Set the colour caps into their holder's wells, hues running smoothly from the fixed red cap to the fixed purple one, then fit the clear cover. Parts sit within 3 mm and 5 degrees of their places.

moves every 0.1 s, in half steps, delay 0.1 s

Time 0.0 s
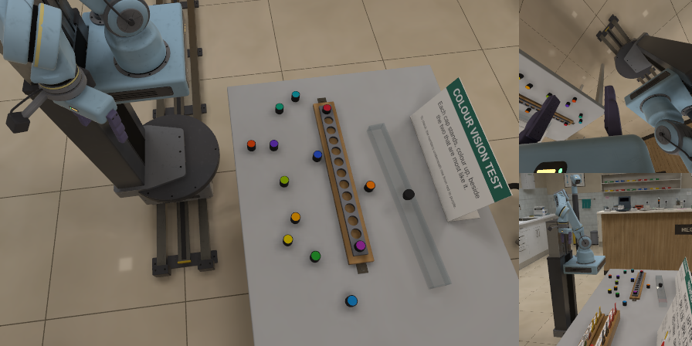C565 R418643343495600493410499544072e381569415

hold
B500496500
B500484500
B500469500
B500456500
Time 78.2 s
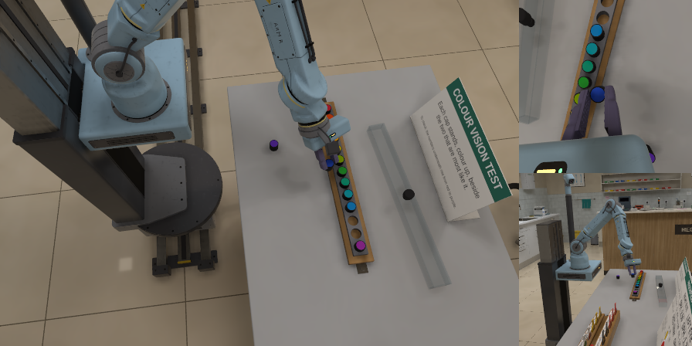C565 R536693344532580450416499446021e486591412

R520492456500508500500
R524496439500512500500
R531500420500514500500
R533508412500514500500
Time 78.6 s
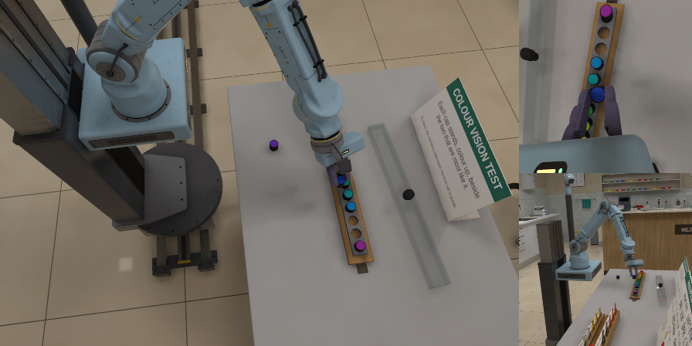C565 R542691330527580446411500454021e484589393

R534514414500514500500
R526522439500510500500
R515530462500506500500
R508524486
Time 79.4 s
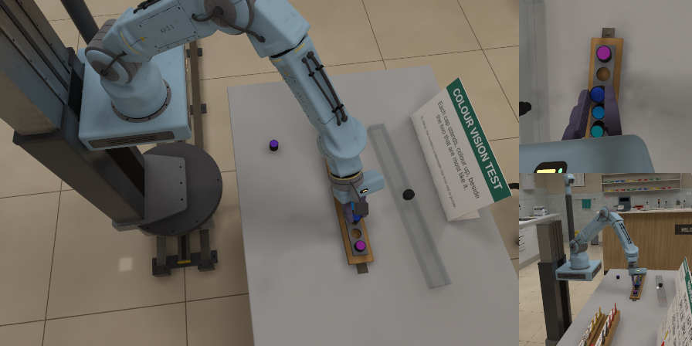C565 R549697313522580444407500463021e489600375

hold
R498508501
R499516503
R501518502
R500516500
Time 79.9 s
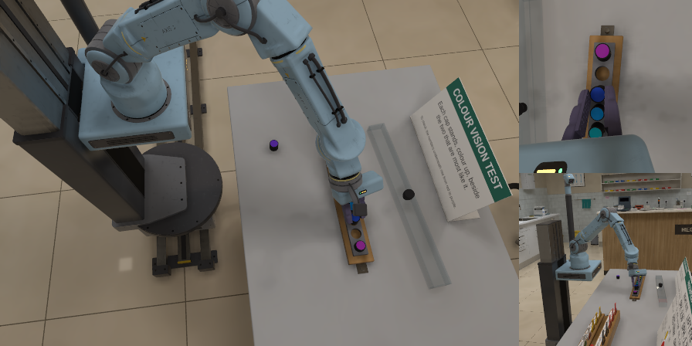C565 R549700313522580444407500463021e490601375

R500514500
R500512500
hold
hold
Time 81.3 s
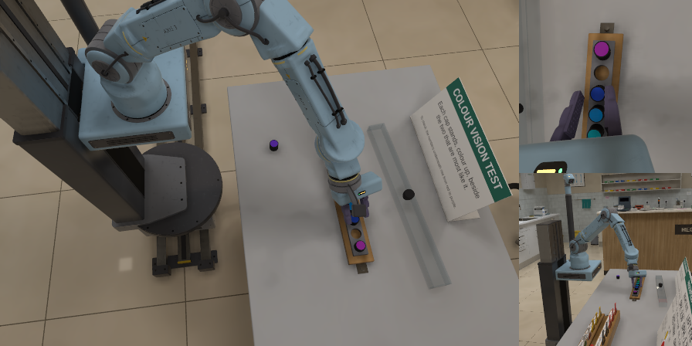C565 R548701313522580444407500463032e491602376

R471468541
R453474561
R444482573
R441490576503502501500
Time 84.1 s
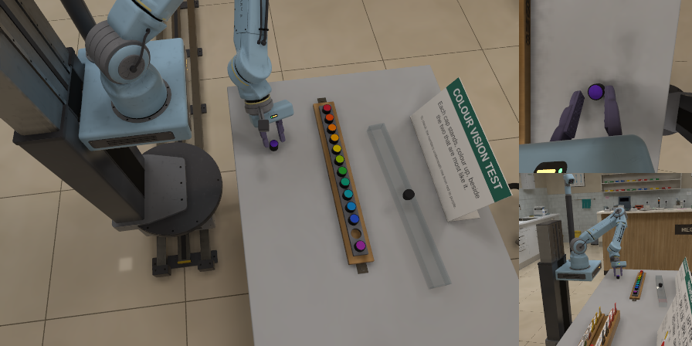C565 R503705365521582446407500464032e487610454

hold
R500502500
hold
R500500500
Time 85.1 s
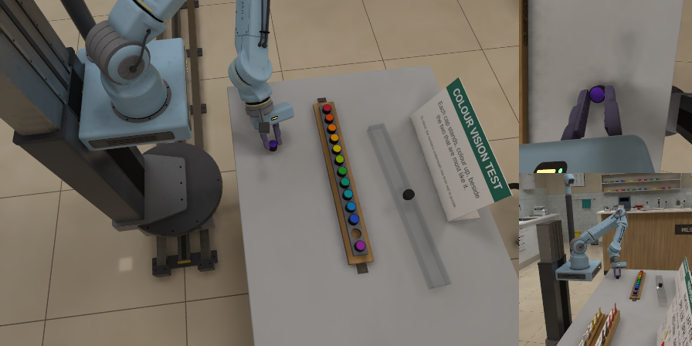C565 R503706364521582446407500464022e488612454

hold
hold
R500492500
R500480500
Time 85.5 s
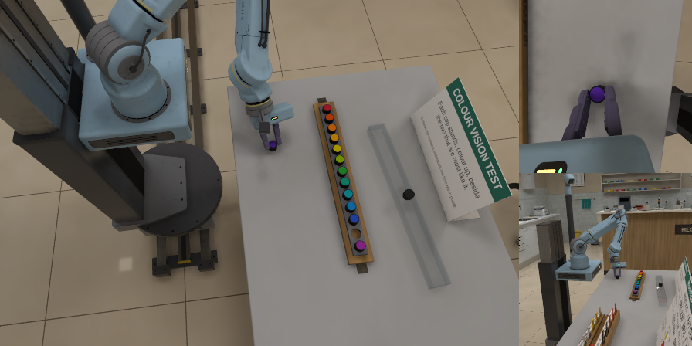C565 R503706364521582446407500464021e488612454

R503464492
R513454482
R529452463500502500500
R546458440
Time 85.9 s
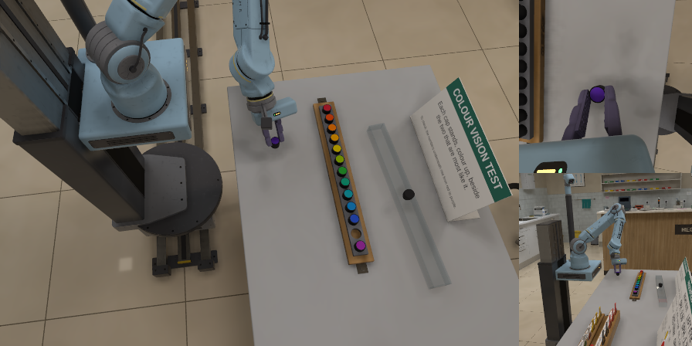C565 R505697362521582446407500464021e483602449

R550468434
R539480446
R532488460
R531490463
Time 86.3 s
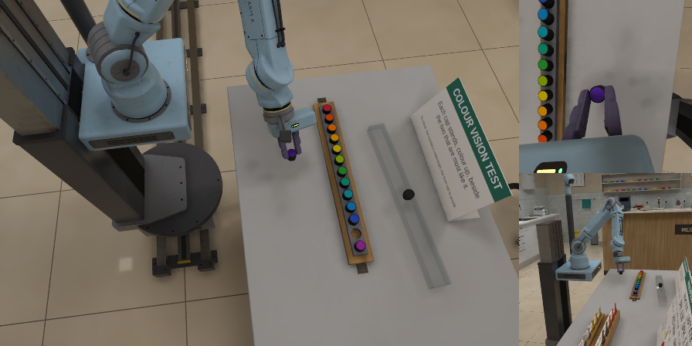C565 R514691349521582446407500464021e481589427

R533490457500502500500
R543488445e489484399
R552490433
R559496426500500500500
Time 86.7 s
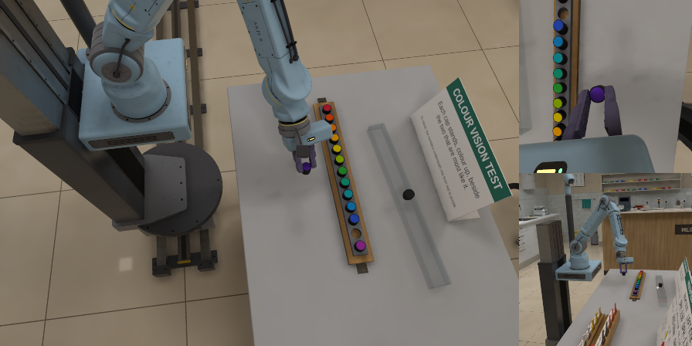C565 R523689339520582446406500465021e478583406

R561498419
R563504418499500498500
R563508418499502498500
R563514418
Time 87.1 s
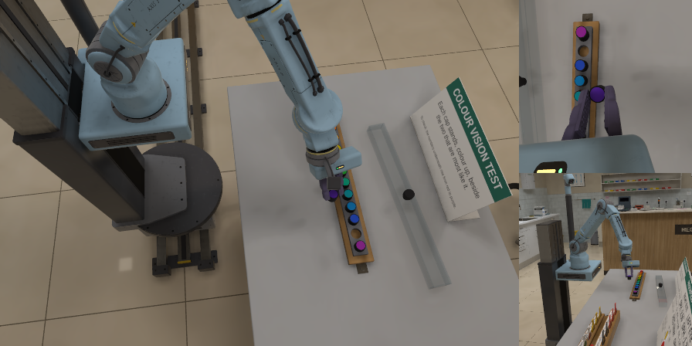C565 R537690321519581445406500466021e481588386

R562522421
R546530442
R528536466
R514530486
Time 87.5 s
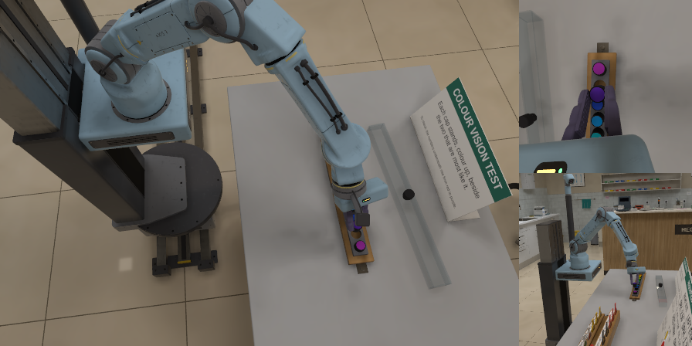C565 R548695306519582445406500467021e486599370

R505516496
R501506502
hold
hold
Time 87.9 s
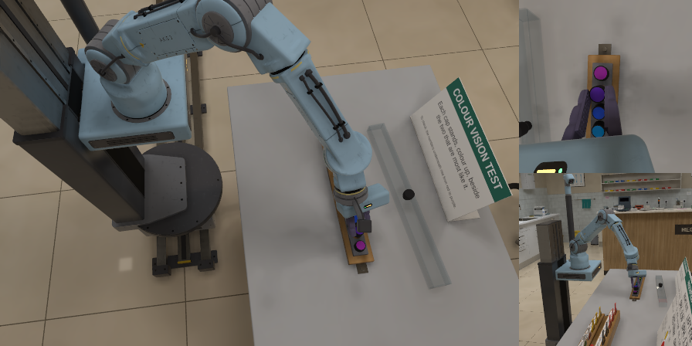C565 R550698305520581445406500467021e488603369

hold
R501508502
R501516502
R501518502
R498514501
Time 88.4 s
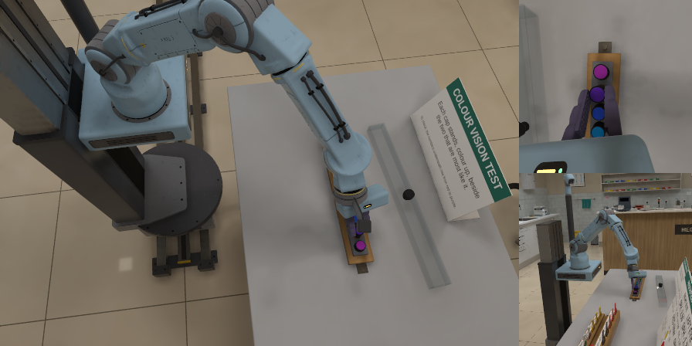C565 R550700305520581445406500467021e489604369

R498512501
R500512500
hold
hold
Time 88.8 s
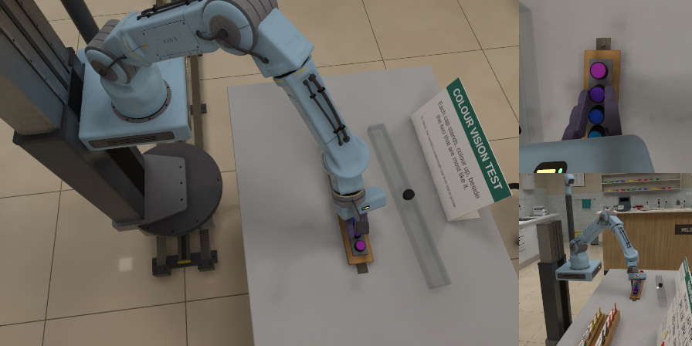C565 R549702306520581445406500467021e491606369

R500502500500500500513
hold
hold
hold
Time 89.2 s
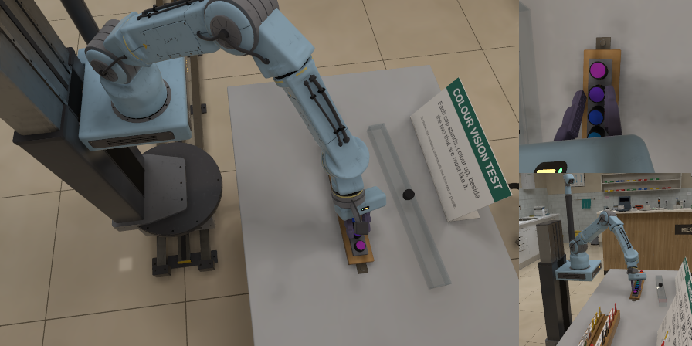C565 R549703306520581445406500467034e491606369

R500498500
R500486500
R500474500
R504462505500496500500
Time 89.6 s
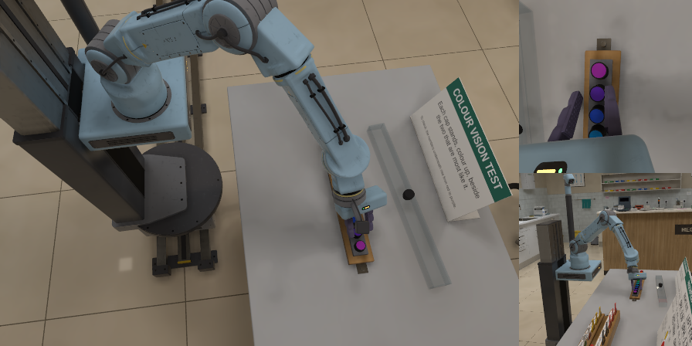C565 R550701306520581445406500467035e490605369

R516454513498492501500
R537452531497486499500
R560456550497480499500
R570470561497476499500
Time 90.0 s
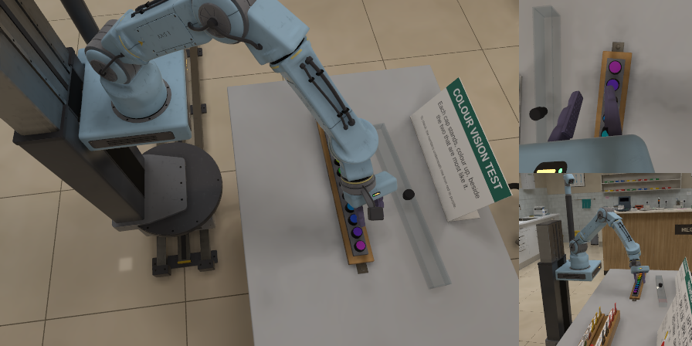C565 R555691311525581446409500459035e487600370

R576484563497474499500
R577500561497476499500
R573508558497478499500
R559518544497482499500
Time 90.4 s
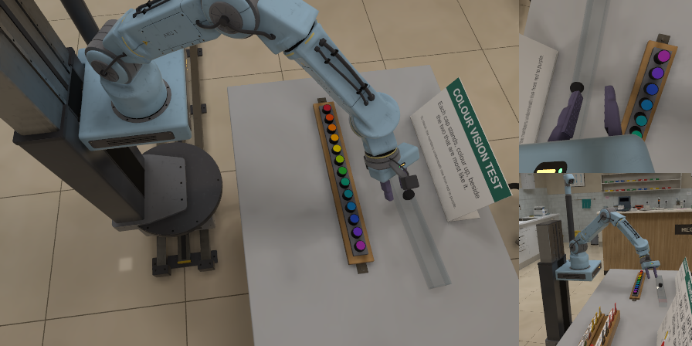C565 R571689324535579450418500443035e490602374

R539522524499490498500
R520518507499496498500
R509510501
hold
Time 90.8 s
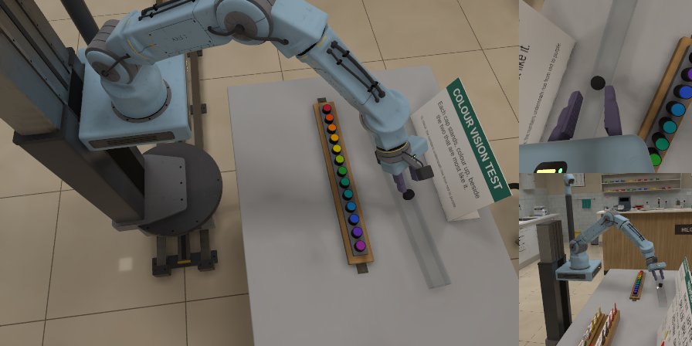C565 R579693329539578452422500437035e495607376

hold
hold
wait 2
R504514494
R508528488
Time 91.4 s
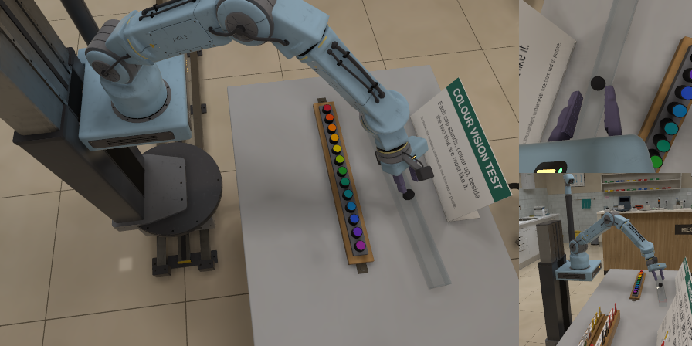C565 R579693329539578452422500437035e495608376

R510532486
R508524488
R506516493
R503512497
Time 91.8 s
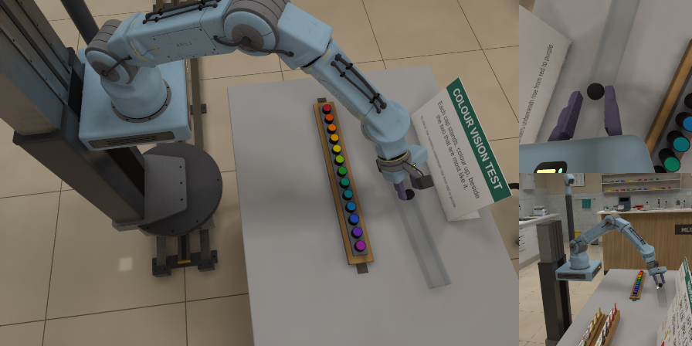C565 R581699326539578452422500437035e497613374

hold
R502500499
hold
hold
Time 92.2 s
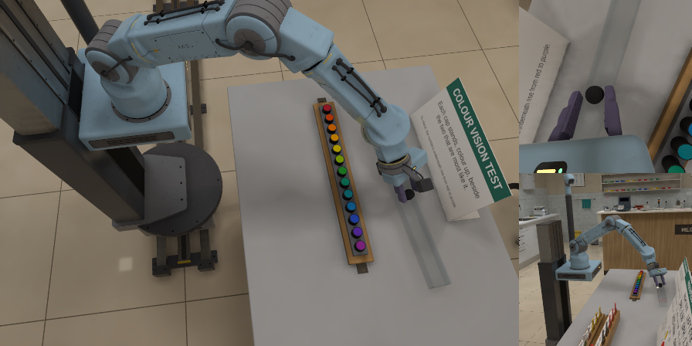C565 R581700326539578452422500437035e498614374

hold
R500502500500498500465
hold
hold
hold
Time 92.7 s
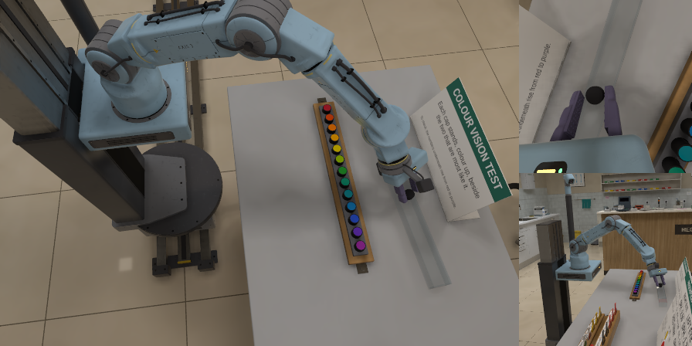C565 R582700326539578452423500437028e498614374

hold
hold
R500490500
R498476501
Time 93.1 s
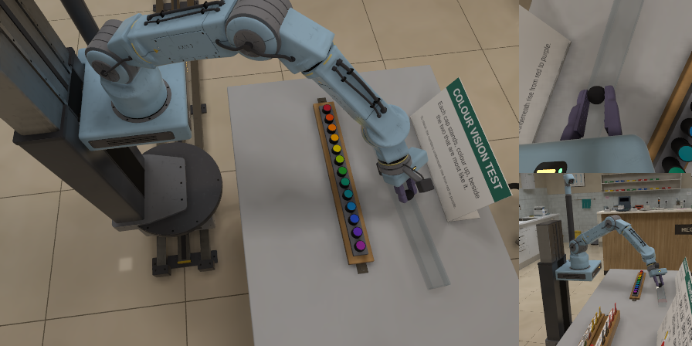C565 R582700326539578452423500437023e498614374

R494460502500502500500
R485450506
R470448516500504500500
R448454526
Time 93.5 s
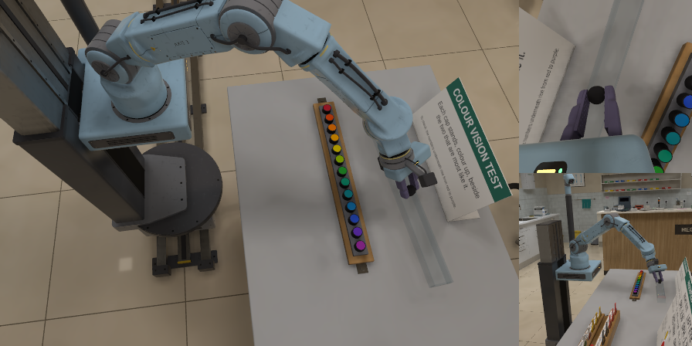C565 R580693326539578452422500437023e495609374

R434464534500504500500
R426476537500506500500
R423488538500506500500
R423498538501506502500
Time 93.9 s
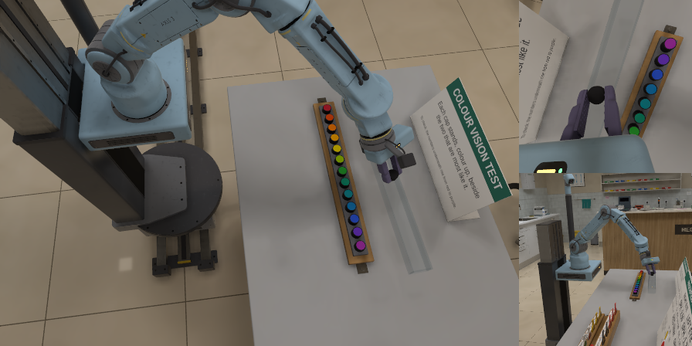C565 R567685333538578450420500440023e487595383

R423506538501506502500
R424516537500506500500
R443528530
R469540518
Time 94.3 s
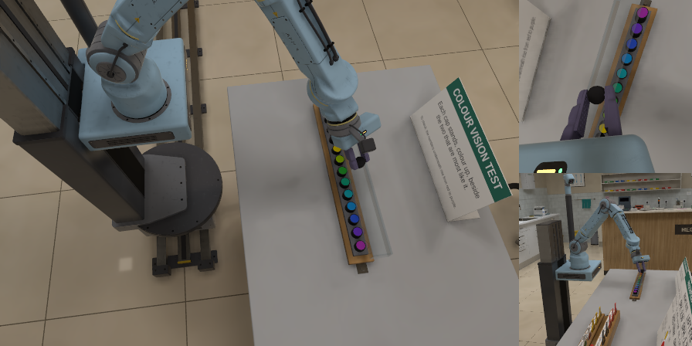C565 R549686341535578449418500443023e482587397

R490538506
R498522501
R497508499
R500502500
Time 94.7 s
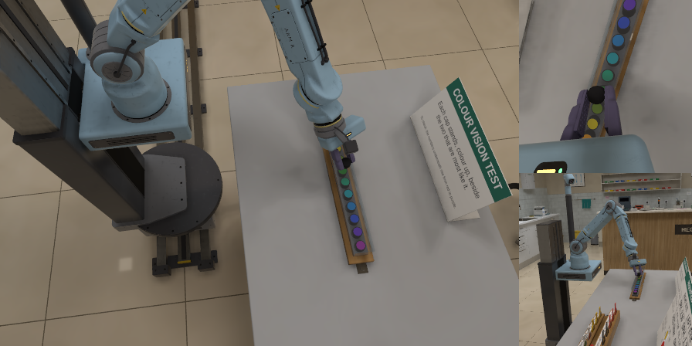C565 R545693343535578449417500444023e488592408

hold
R500500500
hold
hold
R500502500
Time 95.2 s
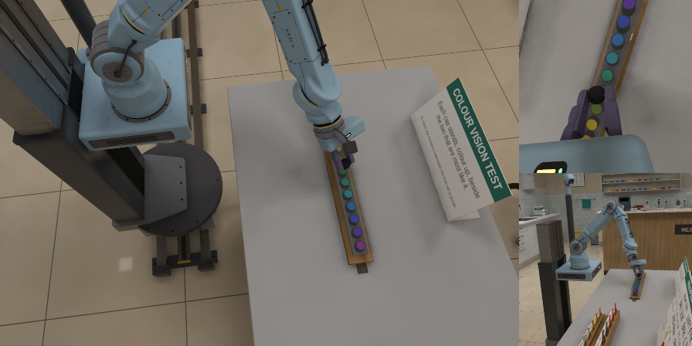C565 R545693343535578449417500444023e489593409

R499506498
R500508500
R500508500
R500510500
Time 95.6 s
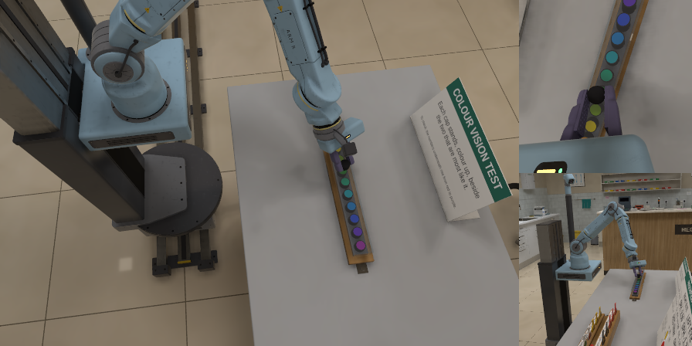C565 R545695343535578449417500444023e490595411

R500512500
R500510500
R500508500
hold
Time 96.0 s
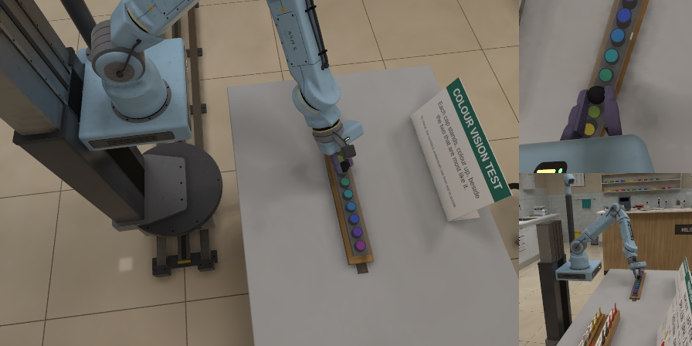C565 R545697343535578449417500444023e493598414

hold
R500502500500500500517
hold
hold
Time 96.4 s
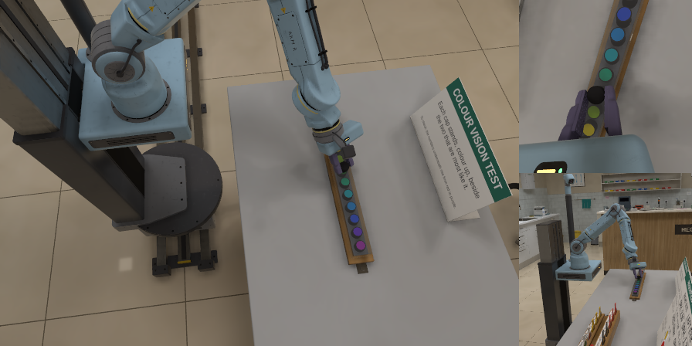C565 R545697343535578449417500444029e493599415

hold
R500498500
R500488500
R497476499
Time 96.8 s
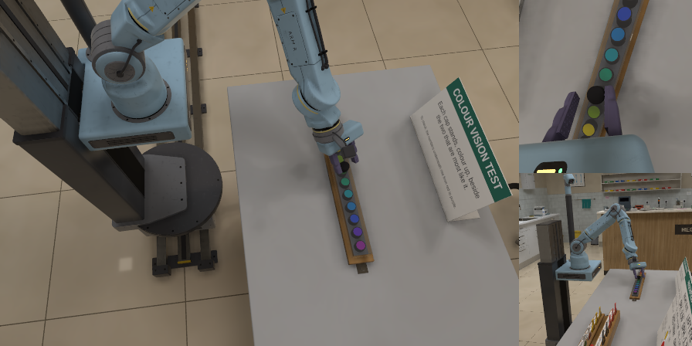C565 R545697343535578449417500444040e493599415

R496464501
R497456508
R487442522
R474436538
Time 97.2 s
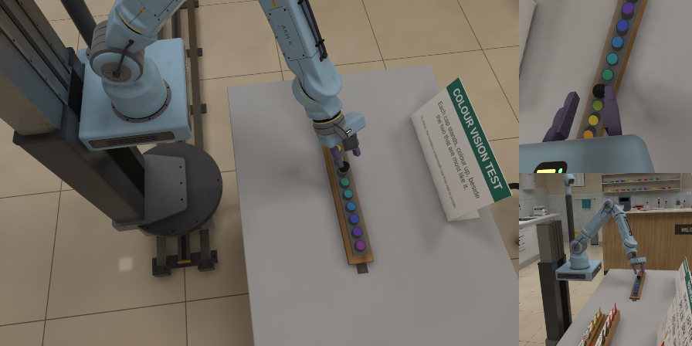C565 R544689344535578448417500444040e485589406

R469434548
R468438546
R475452535
R482468526
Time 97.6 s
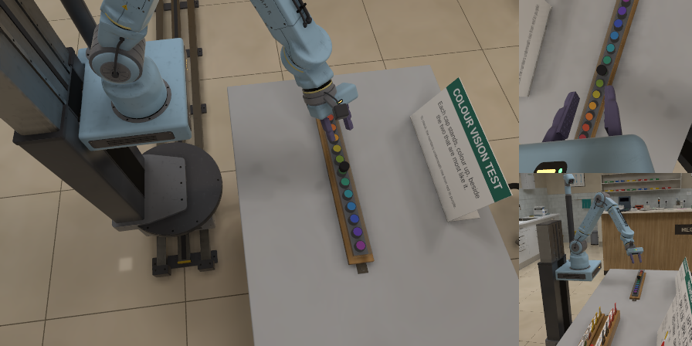C565 R538674354535578449418500443040e469577404

R492486514
R497496503
hold
hold
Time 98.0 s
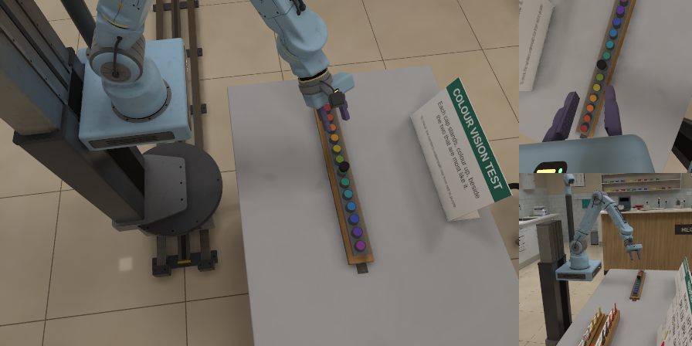C565 R536671356535578449417500443040e464574405

hold
hold
hold
hold
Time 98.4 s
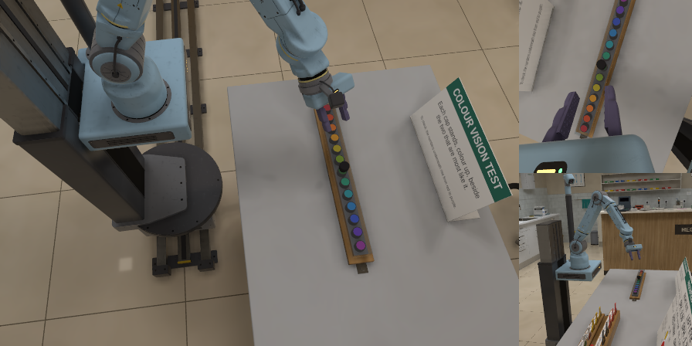C565 R536671356535578449417500444040e464574405

hold
hold
hold
hold
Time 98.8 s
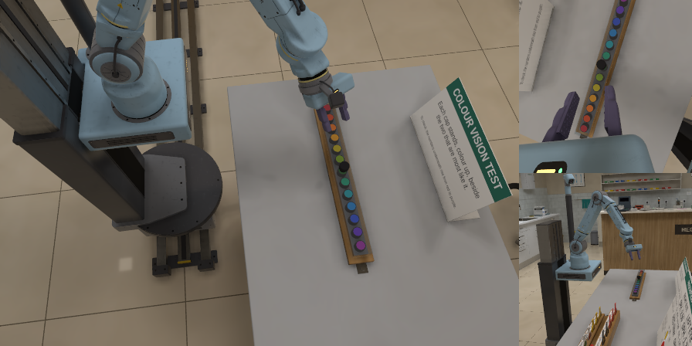C565 R536671356535578449417500444040e464574405

done
